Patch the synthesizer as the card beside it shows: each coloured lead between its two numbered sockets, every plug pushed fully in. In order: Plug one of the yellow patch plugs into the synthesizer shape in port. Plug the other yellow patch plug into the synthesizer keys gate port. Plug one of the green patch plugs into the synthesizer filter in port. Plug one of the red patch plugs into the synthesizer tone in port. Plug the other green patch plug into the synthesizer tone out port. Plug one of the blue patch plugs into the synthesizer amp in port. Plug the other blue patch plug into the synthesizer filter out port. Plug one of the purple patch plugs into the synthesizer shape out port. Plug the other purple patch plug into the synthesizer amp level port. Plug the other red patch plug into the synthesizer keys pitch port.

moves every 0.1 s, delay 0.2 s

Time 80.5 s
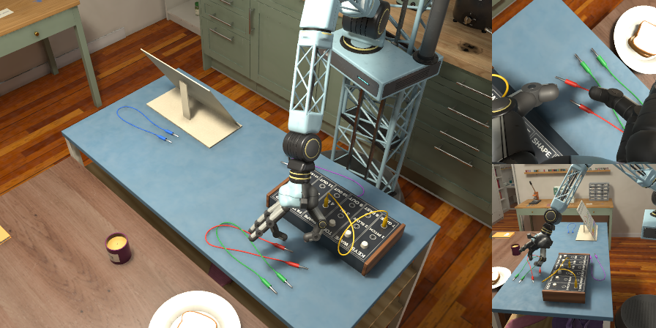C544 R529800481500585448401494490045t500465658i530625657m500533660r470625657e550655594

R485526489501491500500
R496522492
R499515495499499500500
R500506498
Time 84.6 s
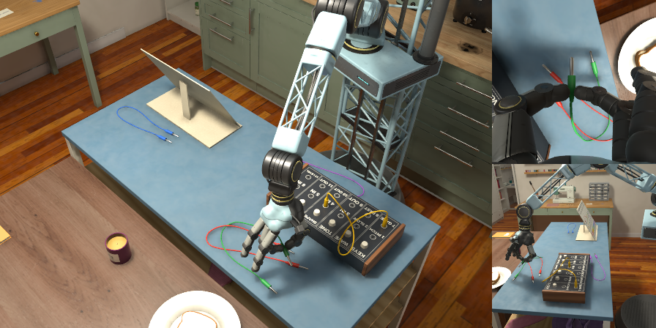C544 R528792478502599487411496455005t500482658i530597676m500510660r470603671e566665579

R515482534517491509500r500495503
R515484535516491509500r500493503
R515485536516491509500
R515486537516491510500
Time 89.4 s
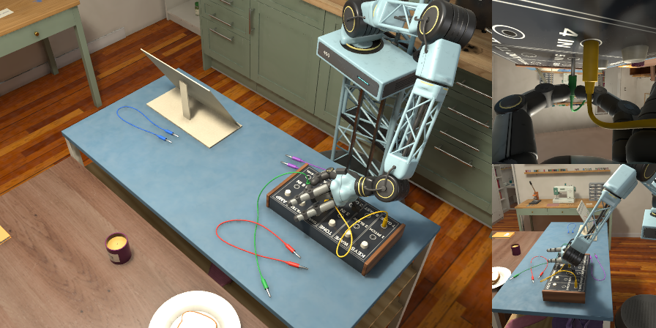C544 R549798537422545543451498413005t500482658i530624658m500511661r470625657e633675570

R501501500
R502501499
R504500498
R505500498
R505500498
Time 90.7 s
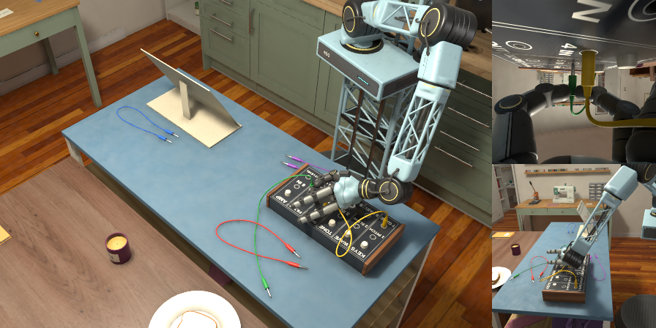C544 R552800536422545543451498413005t500482658i530624658m500511661r470625657e634676570

hold
Rt500502500i500501499m500503499r500499500
Rt500499500m500507498
R500499501t500494500m500512498r500501499
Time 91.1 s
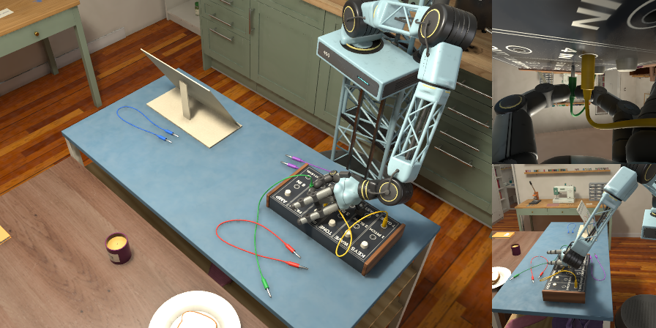C544 R552800536422545543451498413005t500483658i530624657m500511661r470624657e634677570

Rm500509500r500503497
Rm500504501r500503497
Rr500505496
Rr500503497
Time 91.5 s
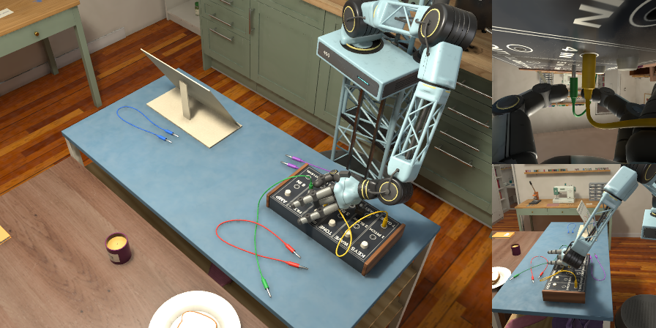C544 R552800536422545543451498413020t500478657i530625657m500521660r470620661e634676570

Rm500499500r500505496
R500499501r500504496
R499496502497500496500
R497492503494500491500
R494489503493500488500r500504496
R494490503493500488500
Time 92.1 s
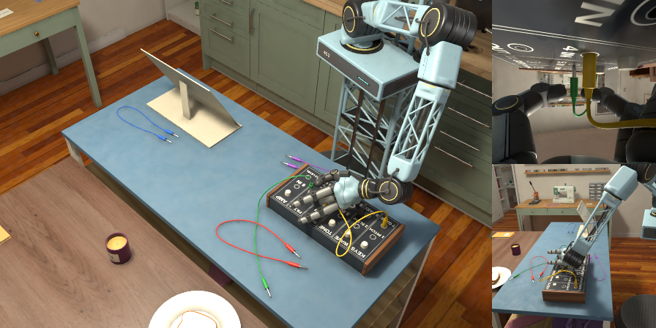C544 R552799536424549542451498413020t500477658i530625657m500521660r470622660e632671572

R496492502493500488500
R498494502494500489500
R498496501496500493500
R499499500498500497500
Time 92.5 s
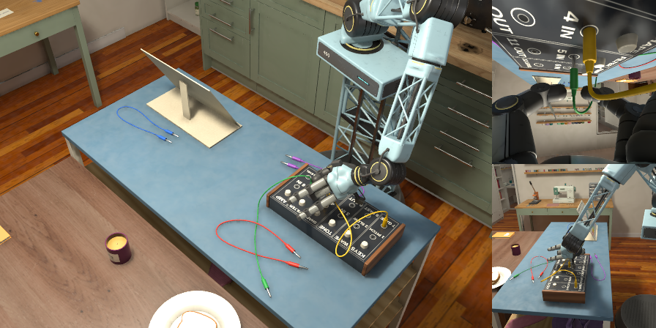C544 R550796537434566536451498413020t500477658i530625657m500521660r470622660e623658578

hold
hold
hold
hold
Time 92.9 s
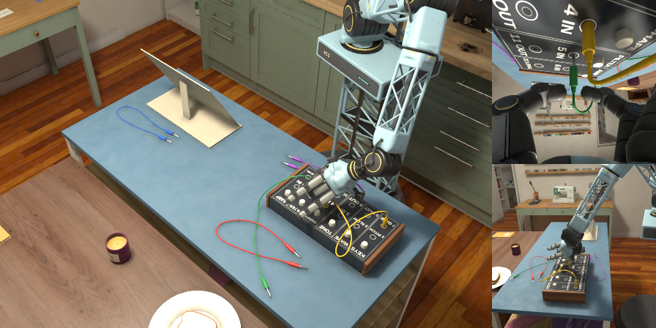C544 R550796537436569534451498413020t500477658i530625657m500520660r470622660e621657579

R499499499t500503500m500497500r500503497
R498498499t500505500m500495500
R498498499m500495500
Rt500504500m500495500
Rt500503500m500495500
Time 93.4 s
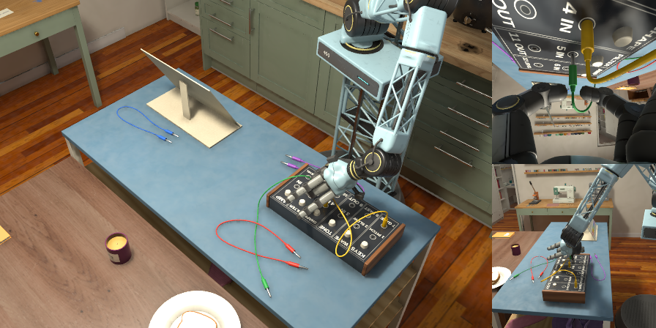C544 R549795537436569534451498413014t500480658i530625657m500517660r470621660e621656579

Rt500503500m500495500
R502500501t500504500m500495500
R503501501t500504500m500495500
R503504501t500504500m500499500
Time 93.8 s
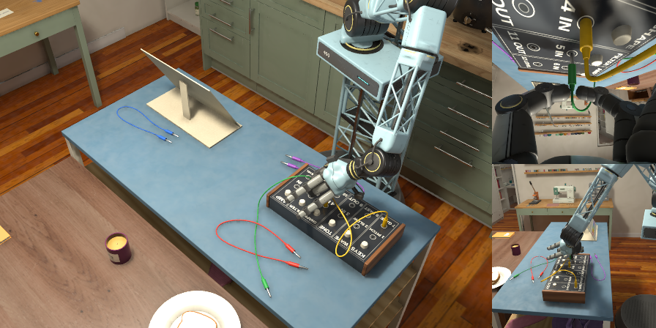C544 R549795537436569534451498413005t500483658i530625657m500511660r470621661e621656579

R501507500t500503498i500499501m500494497r500503497
R499508500t500509495i500495505m500485491r500500499
R499508501t500514491i500493506m500476484r500497503
R499506501t500515490i500492507m500474482r500495504
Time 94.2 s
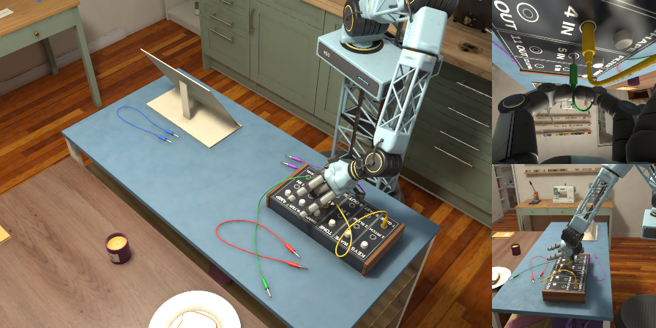C544 R550796537436569534451498413001t500485658i530625657m500510660r470620661e621658578

Ri500491507r500494504
Rt500515490i500493505r500494504
Ri500494504r500493505
Ri500495503r500492505
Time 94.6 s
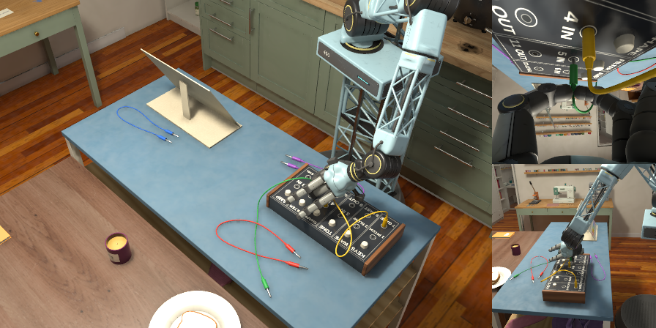C544 R550797537436569534451498413001t500486658i530614666m500510660r470612667e621658578

R499507501i500495503
R499510501i500494503r500497502
R499512501i500494503r500497502
R498512501i500495503r500497501
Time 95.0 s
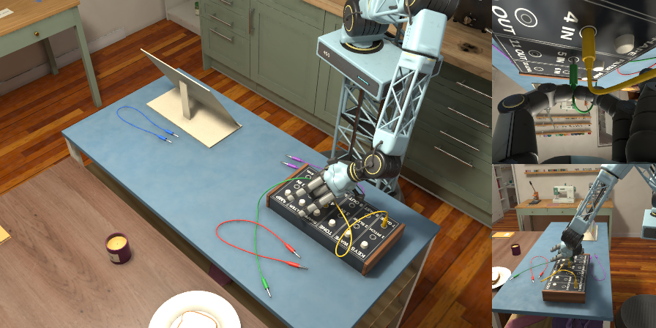C544 R550798537436569534451498413001t500486657i530606671m500510660r470604672e621659577

R498511501i500494503r500499500
R499511500r500499500
R499511500t500515491i500497501r500497502
Ri500497501r500496502
